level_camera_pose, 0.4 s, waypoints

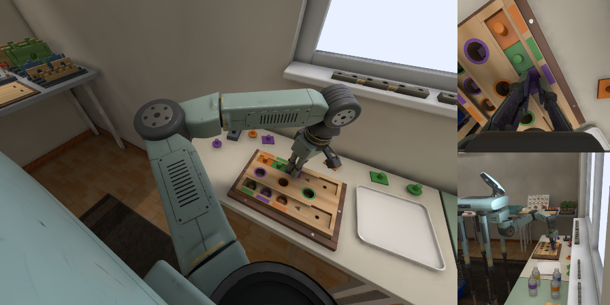R 213 456 361, -6 99 11, 87 0 50, 14. Base. Camera 514, 0 73 68, 100 0 0
R553614340494599511587500550014 B500500500

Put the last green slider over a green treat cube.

R553614340494599511587500550029
